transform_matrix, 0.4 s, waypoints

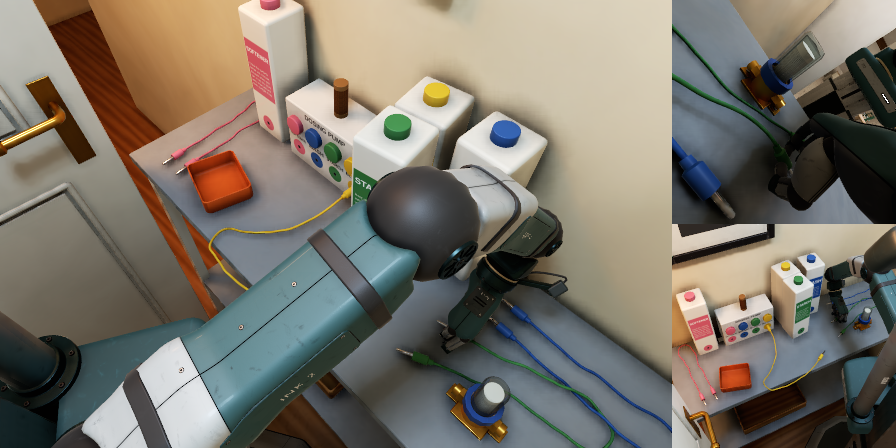R 512 155 12, -9 15 -99, -84 -54 -1, 3, tips 18 33 106, 18 59 108, 7 45 63. Base. Camera 234 -94 760, 16 58 -80, 96 -27 -1
matrix: 0.530 -0.843 -0.086 0.512 -0.830 -0.537 0.148 0.155 -0.172 -0.007 -0.985 0.012; gripper: 0.003; thumb: 0.018 0.033 0.106; index: 0.018 0.059 0.108; middle: 0.007 0.045 0.063
base: 0.000 0.000 0.000

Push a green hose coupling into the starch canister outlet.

matrix: 0.678 -0.726 -0.119 0.494 -0.677 -0.679 0.285 0.152 -0.287 -0.112 -0.951 0.049; gripper: 0.000; thumb: 0.018 0.039 0.102; index: 0.021 0.048 0.101
